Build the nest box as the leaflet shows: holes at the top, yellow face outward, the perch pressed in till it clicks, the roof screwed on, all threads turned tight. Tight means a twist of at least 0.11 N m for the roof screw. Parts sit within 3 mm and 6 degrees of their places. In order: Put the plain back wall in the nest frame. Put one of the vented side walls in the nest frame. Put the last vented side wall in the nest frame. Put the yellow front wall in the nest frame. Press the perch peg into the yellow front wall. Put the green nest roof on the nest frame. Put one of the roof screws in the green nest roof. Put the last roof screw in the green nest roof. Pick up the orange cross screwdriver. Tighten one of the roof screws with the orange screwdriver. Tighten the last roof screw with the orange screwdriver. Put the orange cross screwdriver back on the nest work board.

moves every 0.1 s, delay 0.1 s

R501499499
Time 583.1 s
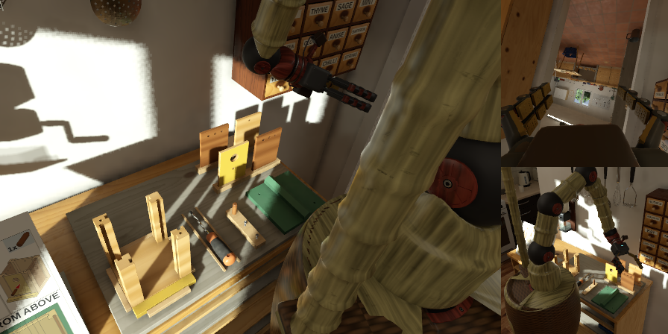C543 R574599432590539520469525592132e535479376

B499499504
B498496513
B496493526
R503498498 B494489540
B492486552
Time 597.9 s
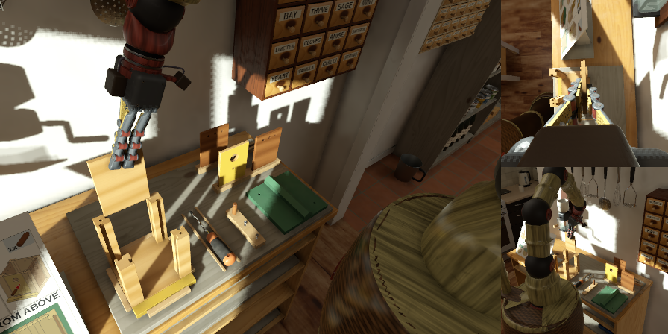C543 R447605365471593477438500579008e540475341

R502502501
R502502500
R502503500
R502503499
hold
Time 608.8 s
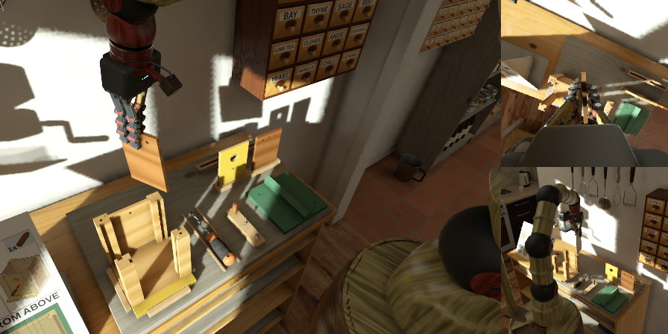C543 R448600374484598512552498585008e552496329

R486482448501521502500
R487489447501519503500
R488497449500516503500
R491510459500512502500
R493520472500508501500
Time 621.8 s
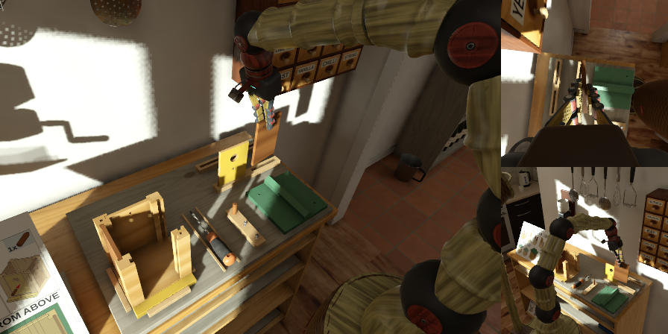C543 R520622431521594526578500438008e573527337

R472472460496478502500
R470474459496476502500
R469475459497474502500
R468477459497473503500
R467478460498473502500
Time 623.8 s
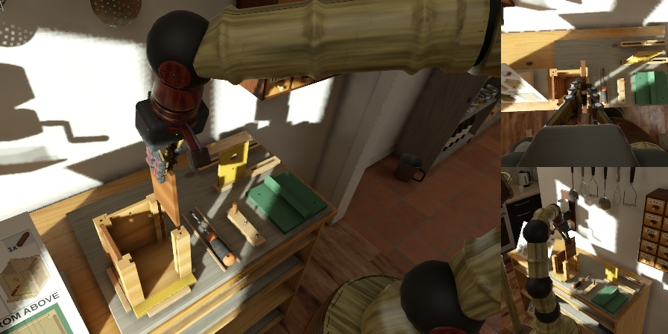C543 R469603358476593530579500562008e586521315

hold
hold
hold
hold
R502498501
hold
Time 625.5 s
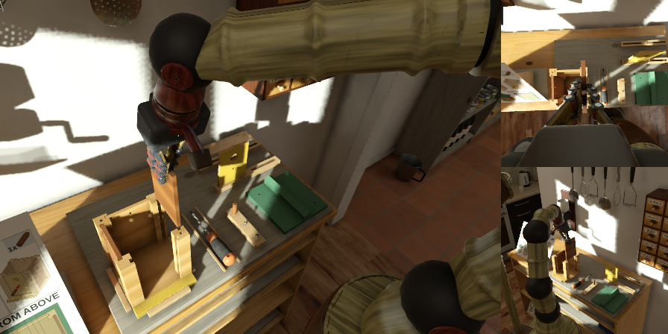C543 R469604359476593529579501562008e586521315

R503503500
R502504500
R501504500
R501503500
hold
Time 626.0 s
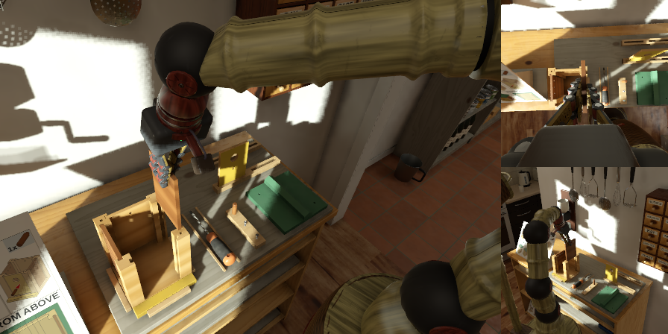C543 R469606359476593529579501562008e586521315

hold
hold
hold
R502502500e498507501
R502510500e498515501
R502519500e498523501
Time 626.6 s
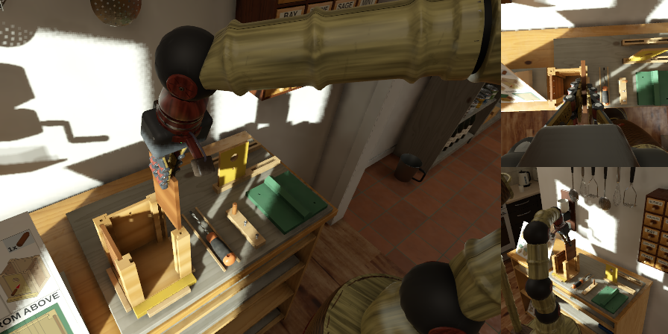C543 R469609359476593529579501562008e586524315

R501524500e498526501
R501527500e497526501
R501527500e497525501
R502525500e498524501
R502522500e498524501
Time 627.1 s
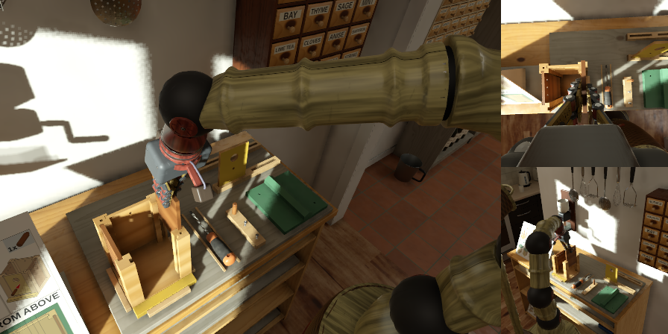C543 R469624359476593529579501562008e586537315

R502519500e499523500
R502514500e499522500
R501507500e499514500
R501500500
hold
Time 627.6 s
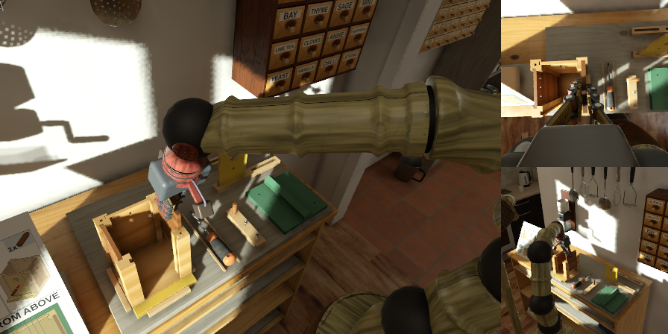C543 R469630359476593529579501562008e587546315

hold
hold
R501510500
R501521500
R501526499500500501500
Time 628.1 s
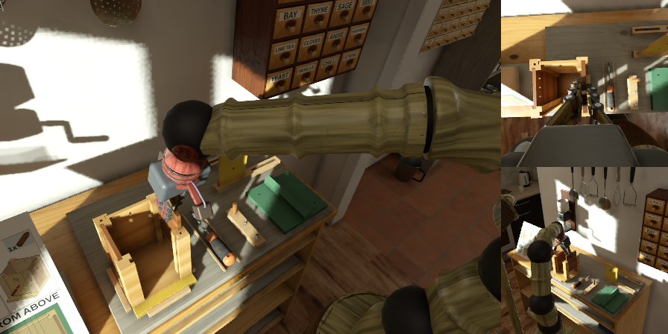C543 R469634359476593529579501562008e585546315

R501522499
R501517499
R501512500
hold
hold
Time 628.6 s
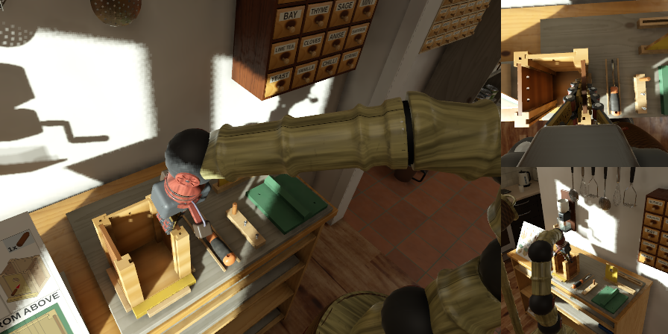C543 R469643359475592529579502562008e584547315

R502500499499500500516
hold
hold
hold
hold
hold
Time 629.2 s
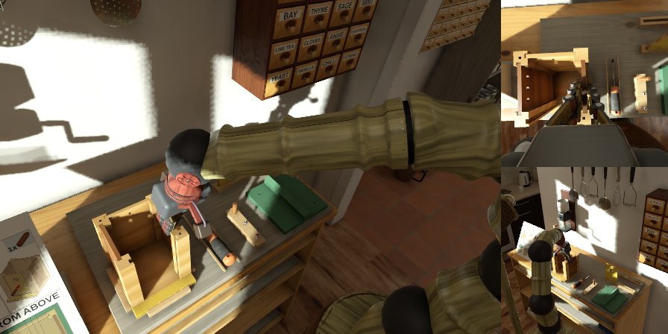C543 R469643358475593528579502562015e584547315

hold
hold
hold
hold
R502487500
R502474500500499500512
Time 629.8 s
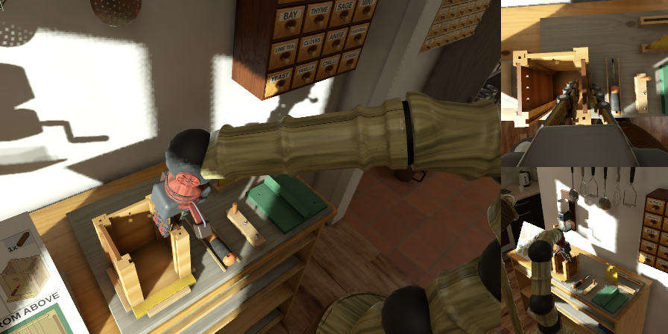C543 R469643358475593528579502562024e584547315

R504464502501497500500
R507462507502495500500
R514460520505489500500
R520462533509483501500
R525468543514477501500
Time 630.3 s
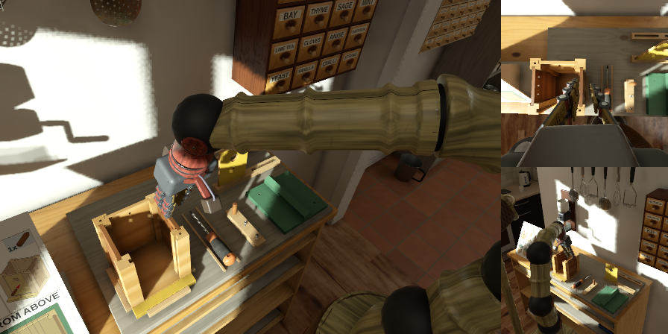C543 R473625364472591530571499571028e594545313

R527476548517474500500
R527483549518472498500
R526488548516472497500
R524493545512472495500
R523496542508473493500
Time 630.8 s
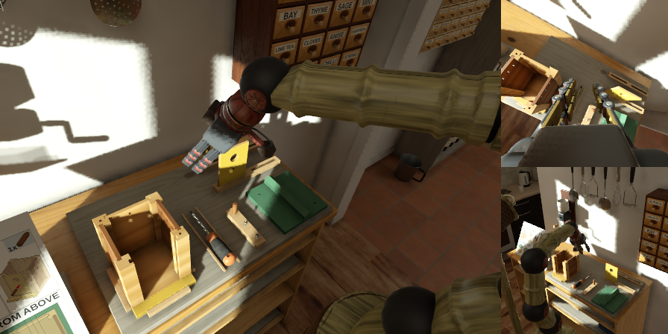C543 R485615388456582536530476592036e602545308

R522498540505474492500
R523500541501472491500
R525502543498470490500
R525506544494470490500
R524510543492472492500
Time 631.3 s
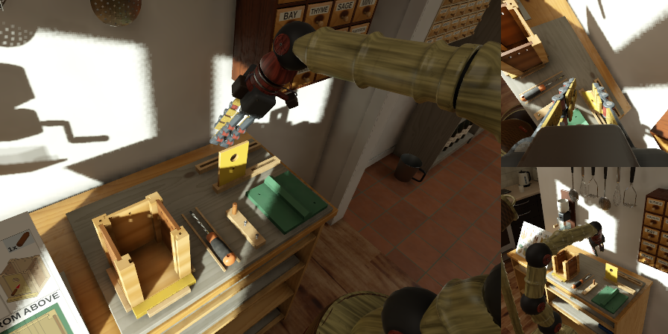C543 R494615408455587518484471594036e592544315

R523518542491474494500
R521527538492476495500
R514533527495482497500
R506533514498489499500
R501525502
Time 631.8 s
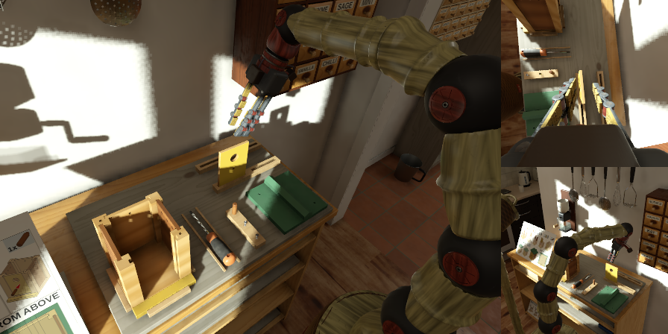C543 R504628430463592487440488579036e577550347

R500515498
R500506498
R500502499500500500500
hold
hold
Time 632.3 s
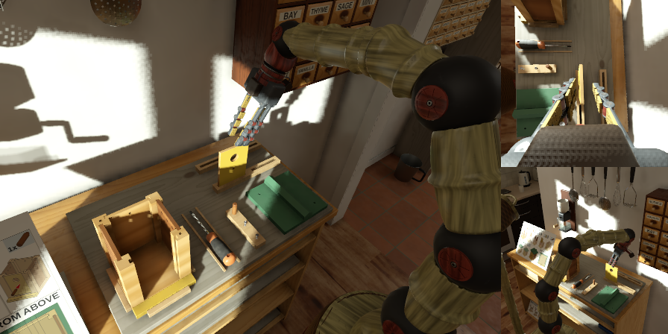C543 R504634430463592486439487578036e576551348

hold
hold
R500498498
R499498497
hold
hold
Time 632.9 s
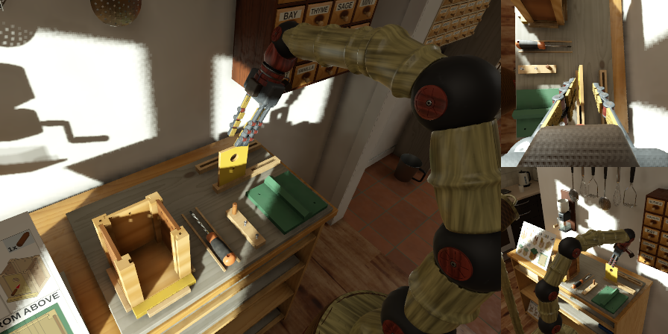C543 R504634430463592486439488578036e576551348

hold
R501501499498500498500
R501506498495500496500
R500513497494500494500
R499518496494500495500
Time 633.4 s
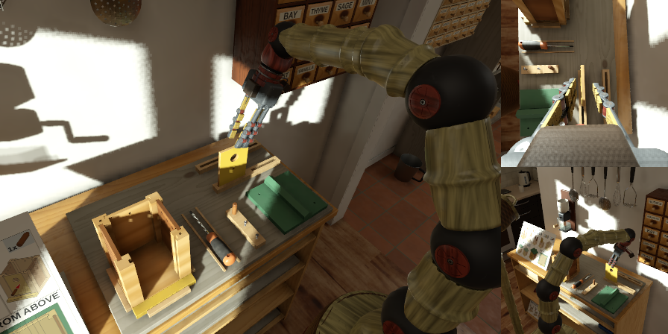C543 R504637429468593481438495579036e574553351

R499519496496500497500
R499518497498500499464
R499513497
R499508498
R500502498501500500500
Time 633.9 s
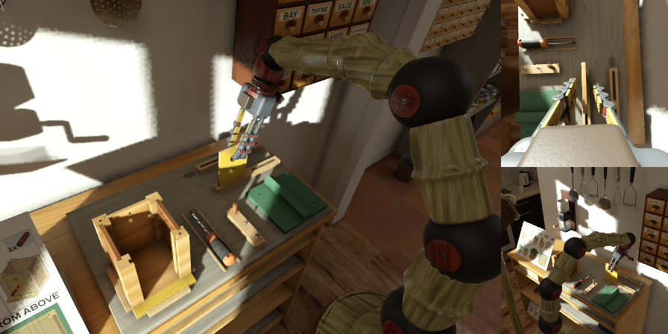C543 R503646428471593477438500579036e572555354

R501500499
hold
hold
hold
hold
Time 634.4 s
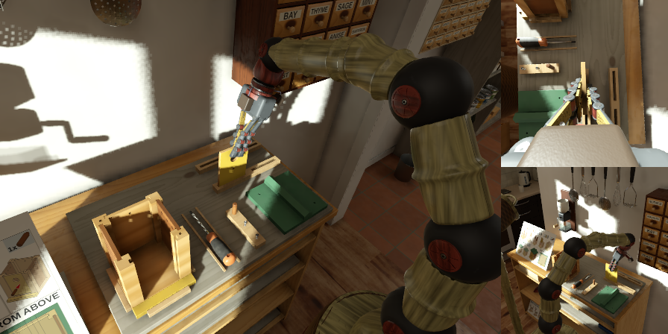C543 R503646428471593478438499579008e572555354

hold
hold
hold
hold
R500487499
R499475497
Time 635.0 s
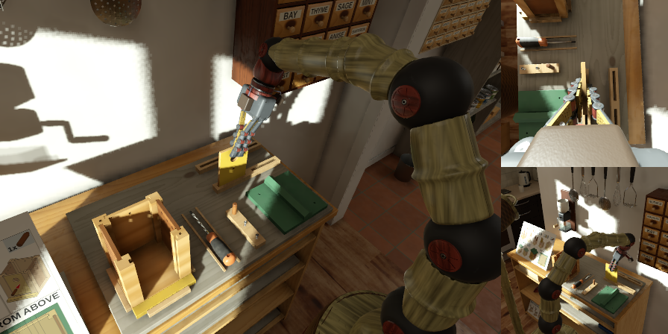C543 R503646428471593478438499579008e572555354

R496462490
R493457480
R488456470
R484459463
R481464458
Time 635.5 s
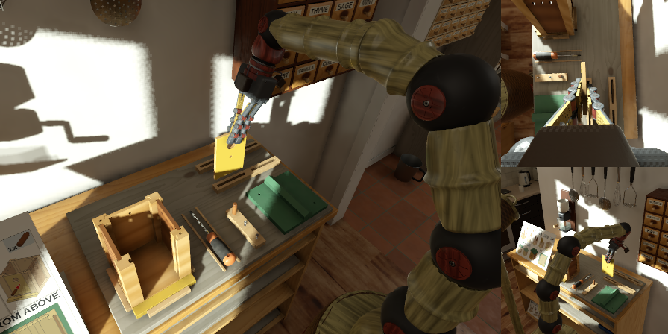C543 R499625417471593479438499579008e575549344

R480467456
R480469454
R480470454
R480472453
R480472453
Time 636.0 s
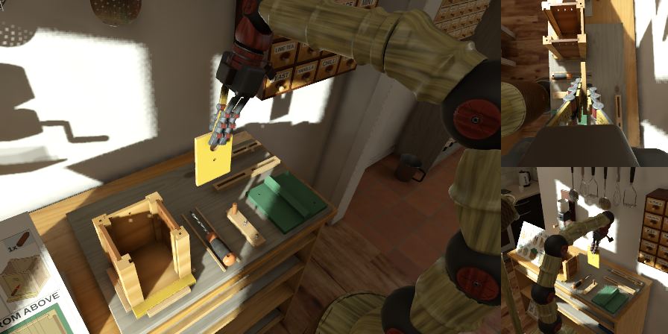C543 R489610393471593479438499579008e579545330

R480473453
R480474453498500500500
R479476452
R479477452
R479479451
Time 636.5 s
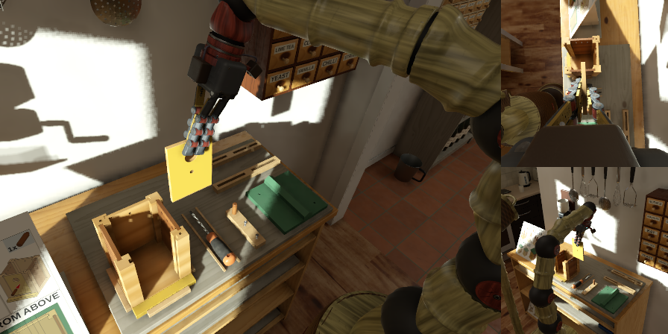C543 R478598368472593478438500579008e582542322

R479483450499499501500
R478491450
R479500453
R483512462
R489520473
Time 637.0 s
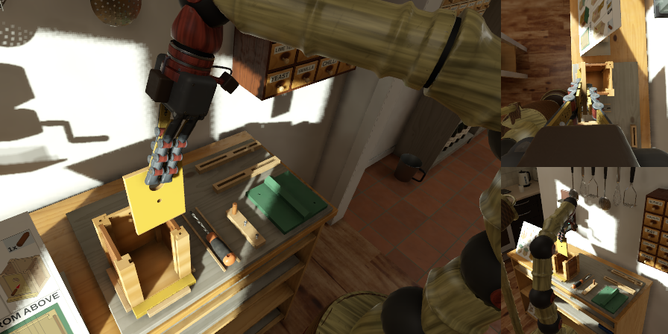C543 R468596343471593478438500578008e584542317

R495520486
R500514496
R502506501
R502501501
hold
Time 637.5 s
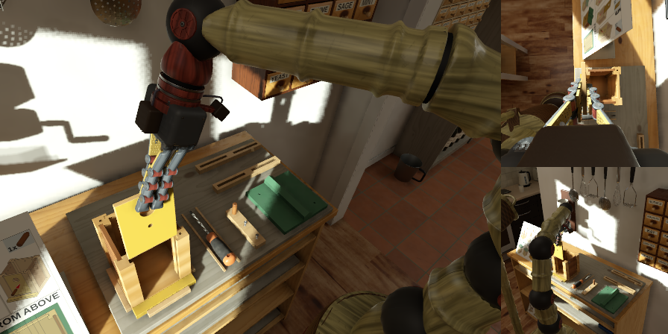C543 R467603340471593477438500578008e584542317

hold
hold
hold
R503499501
R503499502
hold
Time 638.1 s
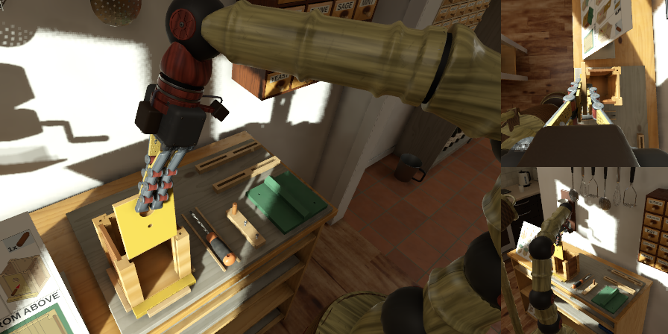C543 R466603340471593477438500578008e584542317

hold
hold
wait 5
R501499500
R501500499
R501501499500501500500
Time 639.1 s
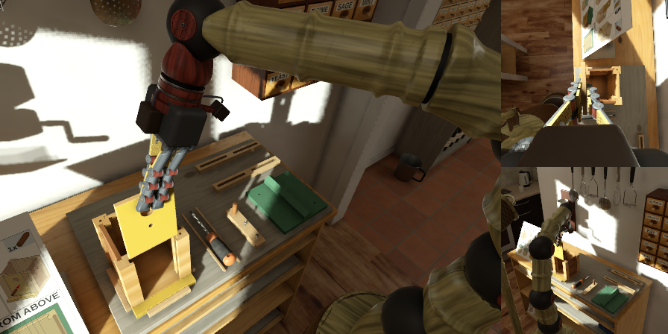C543 R466603340471593477438500578008e584542317

R501501499
R501501500
R502502500
R502503501
R502503500
